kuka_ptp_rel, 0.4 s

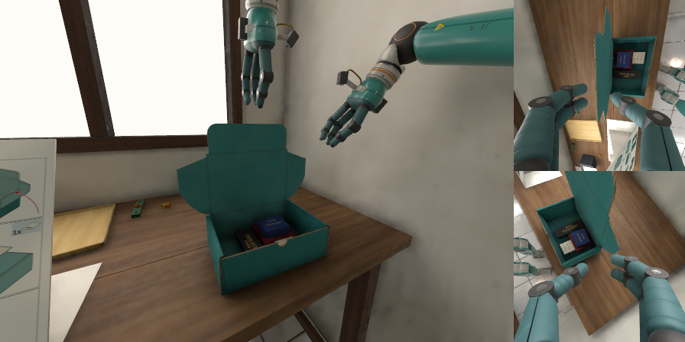R joints 80 53 -40 60 -81 87 -154, 624 -224 255, 16 53 -83, 99 -11 12, 32, tips 0 -25 145, 12 24 147, -12 24 147. L joints 122 11 -80 25 -84 95 -125, 610 -33 345, 23 6 -97, -93 -27 -24, 34, tips 0 26 145, 12 -25 146, -12 -25 147. Torso joints 477. Base. Head -4 14. Camera 202 -7 281, 97 -7 -24, -7 -100 0

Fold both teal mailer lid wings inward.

R: PTP_REL {A1 0.02, A2 -0.04, A3 -0.01, A4 -0.13, A5 0.00, A6 0.01, A7 -0.08}
R: GRIP(32.2)
L: PTP_REL {A1 0.02, A2 -0.20, A3 -0.01, A4 -0.40, A5 -0.01, A6 0.01, A7 -0.21}
L: GRIP(33.7)
SET_base({forward 5.9, left -10.5, turn_left 2.22})
